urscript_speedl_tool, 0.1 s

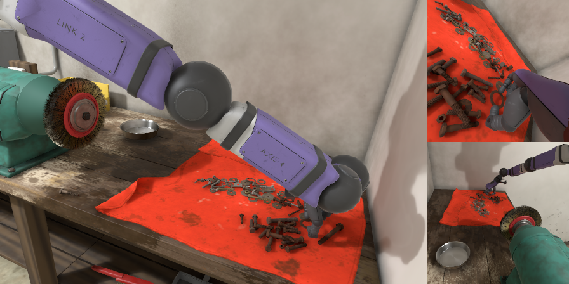R 268 450 552, 7 100 -2, 14 1 99, 13, tips 17 24 105, 17 71 106, 7 32 79, -8 29 71, -17 30 63. Base. Camera 467, 3 41 91, 100 -8 0

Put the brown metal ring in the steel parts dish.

speedl(in_tool([-0.014, -0.002, -0.135, 0.00, 0.00, 0.00]), a=5)
rq_move(255)
set_thumb([0.000, 0.000, 0.000])
set_index([0.000, 0.000, 0.000])
set_middle([0.000, 0.000, 0.000])
set_ring([0.000, 0.000, 0.000])
set_little([0.000, 0.000, 0.000])
set_base([0.000, 0.000, 0.00])
